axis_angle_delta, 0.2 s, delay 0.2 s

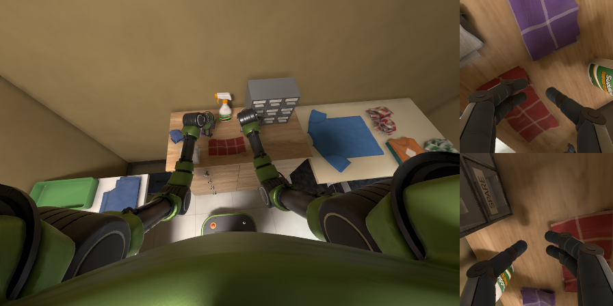R 660 -134 256, 18 -2 -98, -98 13 -18, 26, tips 0 -22 146, 12 20 147, -12 21 147. L 645 64 256, 15 -10 -98, 82 -54 18, 26, tips 0 22 146, 12 -21 147, -12 -21 147. Base. Camera 98 -5 1015, 45 -4 -89, -8 -100 0

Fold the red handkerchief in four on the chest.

right position: -1.4 -0.9 0.3; rotation: -0.09 -0.93 -0.36 0.7; gripper: 5.0; thumb: 0.0 -1.2 0.0; index: 0.0 1.3 0.0; middle: 0.0 1.2 0.0
left position: -1.3 -0.9 0.1; rotation: 0.11 0.10 -0.99 12.3; gripper: 8.9; thumb: 0.0 3.2 0.0; index: 0.0 -3.2 0.0; middle: 0.0 -3.1 0.0
base: 0.0 0.0 0.0
